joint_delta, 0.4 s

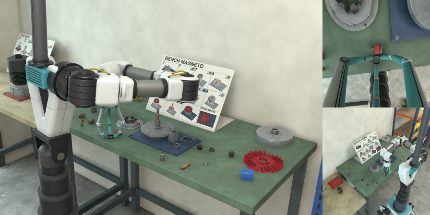R joints 86 23 -91 125 -98 92 44, 300 13 11, 0 0 -100, -53 -85 0, 28, tips 0 -19 198, 18 11 199, -18 11 199. Torso joints 313. Base. Camera -632 -1268 791, 64 66 -38, 72 -69 1

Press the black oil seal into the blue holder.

R544536549498570528461485t500512496i484491494m516491493
